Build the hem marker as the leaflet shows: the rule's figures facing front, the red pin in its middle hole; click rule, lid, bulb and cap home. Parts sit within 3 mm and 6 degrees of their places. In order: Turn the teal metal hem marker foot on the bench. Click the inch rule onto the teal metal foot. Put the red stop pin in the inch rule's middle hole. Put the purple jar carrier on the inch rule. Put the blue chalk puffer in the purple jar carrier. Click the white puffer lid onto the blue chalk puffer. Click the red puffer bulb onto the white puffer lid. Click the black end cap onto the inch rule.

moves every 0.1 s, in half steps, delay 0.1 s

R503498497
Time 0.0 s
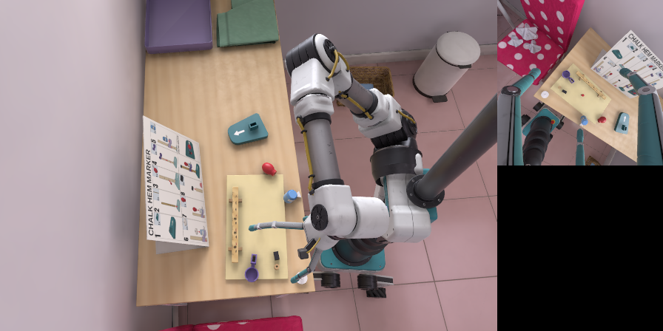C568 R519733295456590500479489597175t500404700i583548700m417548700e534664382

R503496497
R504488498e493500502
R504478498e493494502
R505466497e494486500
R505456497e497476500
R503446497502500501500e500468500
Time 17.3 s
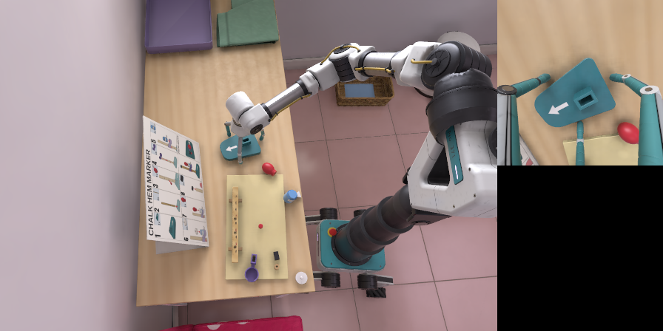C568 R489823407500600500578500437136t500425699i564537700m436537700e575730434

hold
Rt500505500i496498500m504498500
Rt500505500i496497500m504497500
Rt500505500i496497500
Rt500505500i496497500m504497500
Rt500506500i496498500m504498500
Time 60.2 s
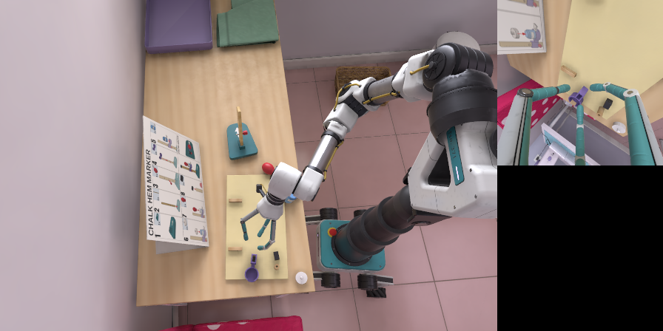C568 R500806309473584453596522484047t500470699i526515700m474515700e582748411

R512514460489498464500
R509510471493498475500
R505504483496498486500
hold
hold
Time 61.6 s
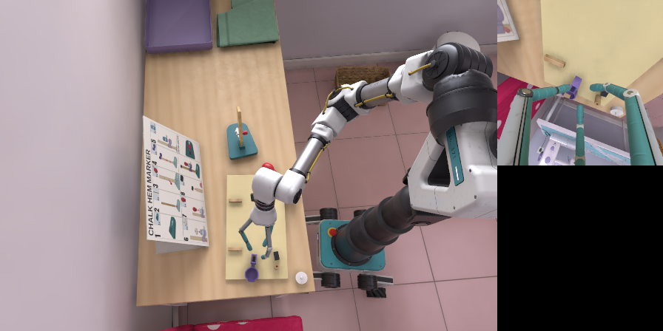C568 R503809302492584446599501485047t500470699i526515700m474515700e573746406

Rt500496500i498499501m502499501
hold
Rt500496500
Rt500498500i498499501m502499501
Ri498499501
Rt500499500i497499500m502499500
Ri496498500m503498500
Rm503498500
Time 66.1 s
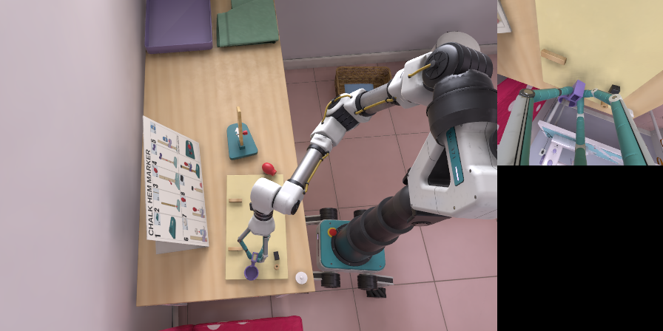C568 R501812296490584446598500482007t500478697i503503700m497503699e573748400

R472430534508546499500e518508497
R468430539508548499500e519510493
R468430539507548501500
R467430540506548502500
R468430539503548503500
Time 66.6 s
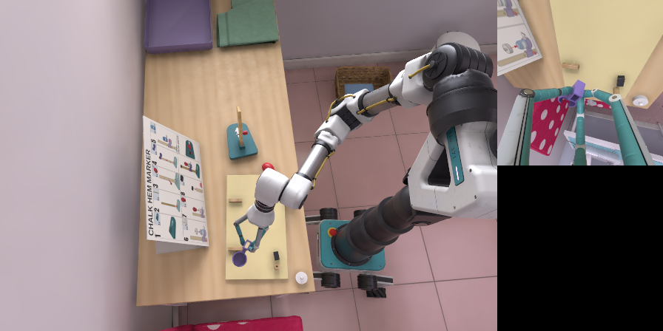C568 R494798304476587456588501453007t500478697i503503700m497503699e576750399

R469432542503548503500
R467432543502548504500
R469436547500548506500
R469438550499550507500e510510480
R469440553498550509500e513510479
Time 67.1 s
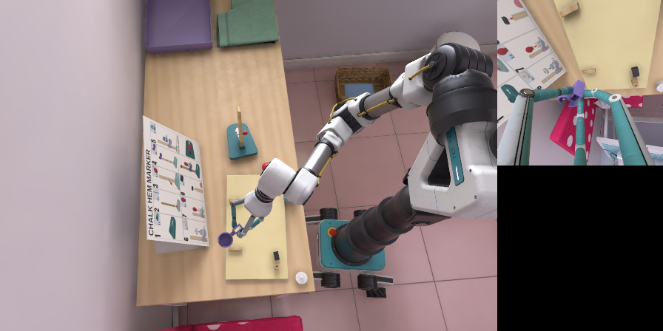C568 R486784314461586468567503425007t500478697i503503700m497503699e577751396

R470442556496548507500
R467440564495548503500
R464438575491546498500
R461438583490546496500
R459440589488546495500
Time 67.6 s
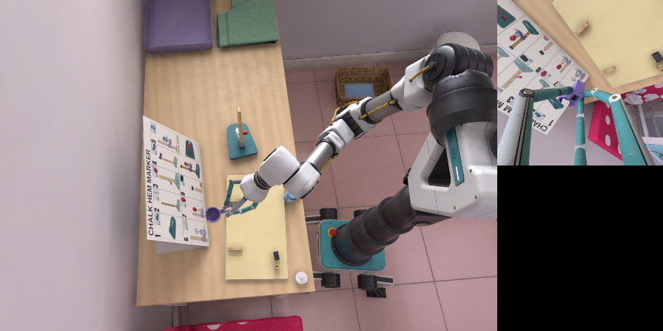C568 R478772328449584481537501407007t500478697i503503700m497503699e578752393

R461444593487548497500
R464446596487548497500e483494493
R468450597486546498500
R474452597486546498500
R481454595486546498500
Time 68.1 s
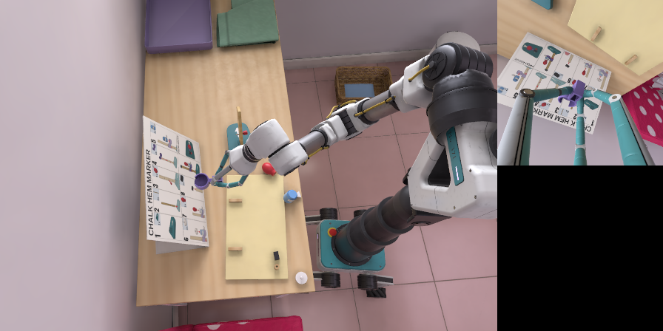C568 R470760349447584490504491401007t500478697i503503700m497503699e574751392

R488456593487548499500
R494460585490548496500
R501464578494548495500
R506466569498548493500
R510470562501546493500
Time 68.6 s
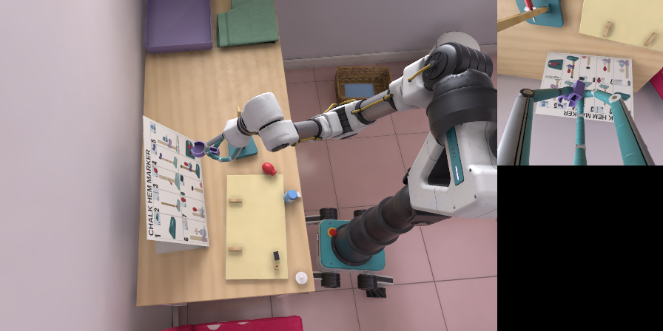C568 R467752369447585500471481406007t500478697i503503700m497503699e571749391

R512476547502538491500
R512482535502530494500
R511486523504522495500e483494485
R505482518503520500500e489504431
R507484519503520497500e492506355
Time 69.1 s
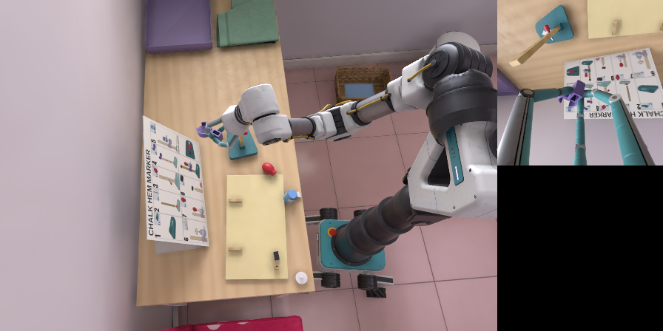C568 R469748380453587513446484417007t500478697i503503700m497503699e566748389

R517486526504528495500e492500333
R528488535507536492500e490488350
R535484544508544494500e489482392
R537482551510548495500e486480422
R537482551510550498500e488482444
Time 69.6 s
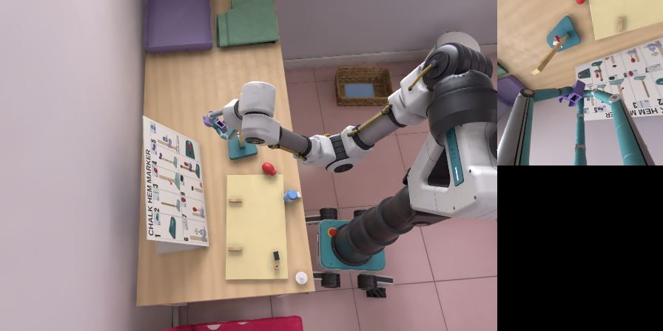C568 R473745387459588524430487430007t500478697i503503700m497503699e564747361

R537480551511550499500e488484463
R536480550513548501500e490488475
R536480547513546501500e491490486
R531484541511540502500e492492493
R525486532509532502500
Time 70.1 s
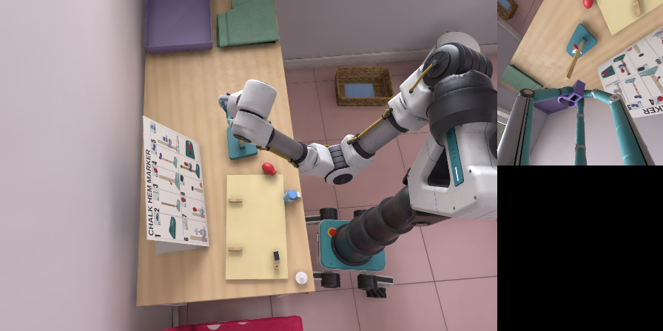C568 R481742400472586542410491457007t500478697i503503700m497503699e562744353

R517490520507522501500
hold
hold
hold
hold
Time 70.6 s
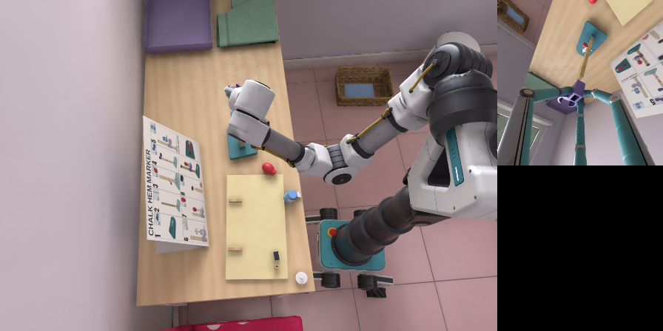C568 R485740405478584550404492471007t500478697i503503700m497503699e561743352

hold
hold
hold
R504496495
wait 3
R503508500499498502500
R503518503500498503500
R503524503
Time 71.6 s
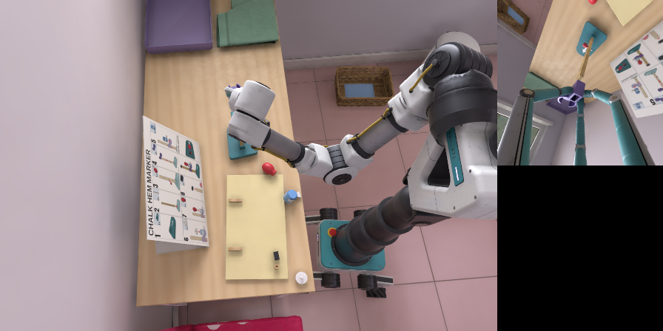C568 R485740405478584550405492471007t500478697i503503700m497503699e561743352

R503522503500498503500
R503520500
R501518498
R503520497
R503518497
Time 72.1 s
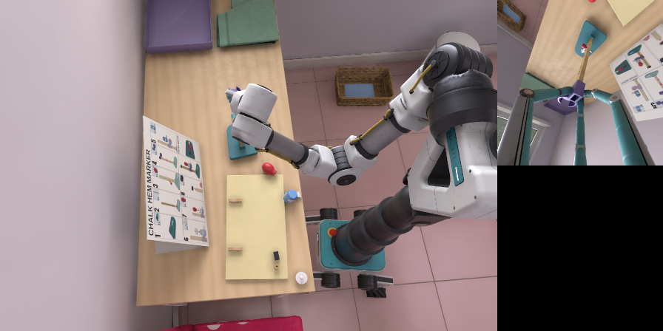C568 R485745406476584549405491470007t500478697i503503700m497503699e565746352

hold
hold
hold
hold
R501524498
R501550498
